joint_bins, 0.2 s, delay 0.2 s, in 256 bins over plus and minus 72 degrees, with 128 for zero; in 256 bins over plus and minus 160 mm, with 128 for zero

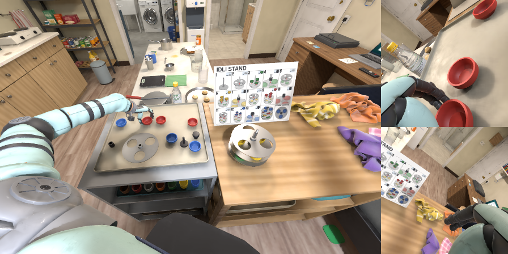R joints 15 138 13 92 156 -85 41, 393 -366 530, 0 0 -100, 100 0 0, 81, tips 13 -10 103, 18 89 104, 3 89 105. L joints 34 74 -46 76 105 -41 -9, 516 469 30, 0 0 -100, -95 31 0, 53, tips 13 -7 104, 20 -73 105, 5 -72 105. Torso joints 310. Base. Head 22 45. Camera 99 31 578, 61 26 -74, 37 -93 -2

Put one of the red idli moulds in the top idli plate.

128 128 128 128 128 128 128 255 128 128 128 128 128 128 128 128 128 128 128 128 128 128 128 128 116 128 122 128 128 127 128 128 130 128 128 128 128 128 128 128
